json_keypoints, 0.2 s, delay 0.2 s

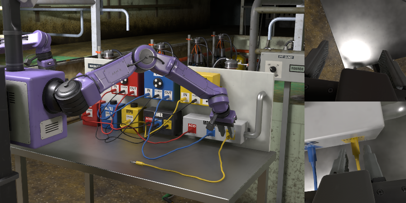R 627 -591 92, 57 -1 -82, -1 -100 0, 30. L 426 195 251, 15 -8 -99, -43 -90 0, 94. Base. Camera -1017 -1199 610, 84 50 -22, 51 -86 0
{"right": {"points": [559.1, -590.2, 190.3, 627.8, -566.1, 91.7, 627.1, -616.4, 91.7]}, "left": {"points": [407.7, 204.0, 369.5, 401.4, 143.5, 251.5, 450.6, 245.8, 251.0]}, "base": [0.0, 0.0, 0.000]}

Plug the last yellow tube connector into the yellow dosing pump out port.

{"right": {"points": [500.9, -572.4, 250.7, 555.9, -534.8, 148.1, 567.4, -580.6, 148.4]}, "left": {"points": [407.2, 204.2, 369.6, 401.0, 143.7, 251.7, 450.2, 246.0, 251.2]}, "base": [0.1, 0.0, 0.000]}
